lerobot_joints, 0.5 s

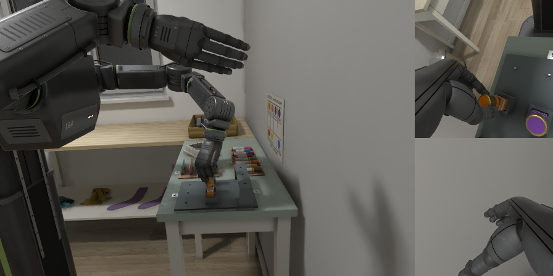R joints 60 71 -33 134 -132 72 -32, 522 -241 435, 72 66 -20, 60 -74 -29, 81, tips 13 -10 103, 18 89 104, 3 90 105, -11 90 102, -24 88 86. L joints 90 16 -109 83 113 -63 -67, 473 2 83, 14 24 -96, 56 78 27, 9, tips 13 -23 105, 13 -52 106, 6 -38 54, -8 -36 48, -18 -35 43. Torso joints 709. Base. Camera 508 -695 398, -4 96 -27, 100 3 -6
{"right_j1.pos": 60.5, "right_j2.pos": 70.6, "right_j3.pos": -32.6, "right_j4.pos": 133.8, "right_j5.pos": -132.1, "right_j6.pos": 72.2, "right_j7.pos": -32.2, "right_grip.pos": 100, "right_thumb_x.pos": 12.5, "right_thumb_y.pos": -10.4, "right_thumb_z.pos": 103.3, "right_index_x.pos": 17.8, "right_index_y.pos": 89.0, "right_index_z.pos": 104.3, "right_middle_x.pos": 3.3, "right_middle_y.pos": 89.6, "right_middle_z.pos": 105.3, "right_ring_x.pos": -10.6, "right_ring_y.pos": 89.9, "right_ring_z.pos": 102.2, "right_little_x.pos": -23.6, "right_little_y.pos": 87.9, "right_little_z.pos": 85.8, "left_j1.pos": 89.8, "left_j2.pos": 16.5, "left_j3.pos": -108.8, "left_j4.pos": 82.9, "left_j5.pos": 113.4, "left_j6.pos": -62.7, "left_j7.pos": -67.0, "left_grip.pos": 12, "left_thumb_x.pos": 13.4, "left_thumb_y.pos": -23.1, "left_thumb_z.pos": 104.9, "left_index_x.pos": 12.8, "left_index_y.pos": -52.3, "left_index_z.pos": 105.5, "left_middle_x.pos": 5.7, "left_middle_y.pos": -37.6, "left_middle_z.pos": 54.3, "left_ring_x.pos": -8.3, "left_ring_y.pos": -35.7, "left_ring_z.pos": 48.0, "left_little_x.pos": -18.2, "left_little_y.pos": -34.7, "left_little_z.pos": 43.4, "t1.pos": 709.3, "forward.pos": 0.0, "left.pos": 0.0, "turn_left.pos": 0.0}

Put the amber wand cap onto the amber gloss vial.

{"right_j1.pos": 60.4, "right_j2.pos": 70.5, "right_j3.pos": -32.6, "right_j4.pos": 133.8, "right_j5.pos": -132.1, "right_j6.pos": 72.2, "right_j7.pos": -32.2, "right_grip.pos": 100, "right_thumb_x.pos": 12.5, "right_thumb_y.pos": -10.3, "right_thumb_z.pos": 103.3, "right_index_x.pos": 17.8, "right_index_y.pos": 89.0, "right_index_z.pos": 104.3, "right_middle_x.pos": 3.3, "right_middle_y.pos": 89.6, "right_middle_z.pos": 105.3, "right_ring_x.pos": -10.6, "right_ring_y.pos": 89.9, "right_ring_z.pos": 102.2, "right_little_x.pos": -23.6, "right_little_y.pos": 87.8, "right_little_z.pos": 85.8, "left_j1.pos": 95.5, "left_j2.pos": 4.2, "left_j3.pos": -118.6, "left_j4.pos": 75.5, "left_j5.pos": 118.7, "left_j6.pos": -80.3, "left_j7.pos": -136.0, "left_grip.pos": 0, "left_thumb_x.pos": 12.6, "left_thumb_y.pos": -33.1, "left_thumb_z.pos": 101.9, "left_index_x.pos": 13.8, "left_index_y.pos": -44.1, "left_index_z.pos": 103.5, "left_middle_x.pos": 5.7, "left_middle_y.pos": -37.6, "left_middle_z.pos": 54.3, "left_ring_x.pos": -8.4, "left_ring_y.pos": -35.9, "left_ring_z.pos": 47.9, "left_little_x.pos": -17.9, "left_little_y.pos": -34.8, "left_little_z.pos": 43.3, "t1.pos": 709.5, "forward.pos": 0.0, "left.pos": 0.0, "turn_left.pos": 0.0}
